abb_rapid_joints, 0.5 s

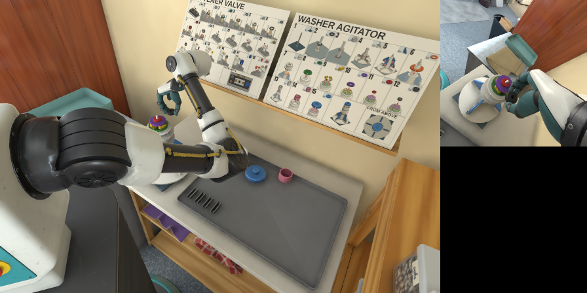R joints 20 48 112 76 -91 -26, 454 -332 303, 0 0 -100, 63 78 0, 24, tips 15 27 124, 23 66 125, 6 66 125, -10 43 56, -22 42 51. Torso joints 426. Base. Camera -299 -286 820, 70 -22 -68, -27 -96 3
MoveAbsJ [20.5,48.5,111.6,75.6,-90.8,-26.2], vmax, fine, tool0;
g_MoveTo 24.2;
Set_thumb [15.0,26.7,124.3];
Set_index [23.2,65.7,125.1];
Set_middle [5.9,66.2,125.4];
Set_ring [-10.3,42.8,55.5];
Set_little [-22.2,42.3,50.6];
Set_torso [425.6];
Set_base [0.0,0.0,0.0];

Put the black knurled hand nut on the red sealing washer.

MoveAbsJ [33.1,34.9,105.2,75.6,-109.8,-40.3], vmax, fine, tool0;
g_MoveTo 9.2;
Set_thumb [16.9,47.3,118.2];
Set_index [21.9,56.4,122.3];
Set_middle [5.7,54.6,121.1];
Set_ring [-10.7,42.5,56.0];
Set_little [-21.8,42.3,50.7];
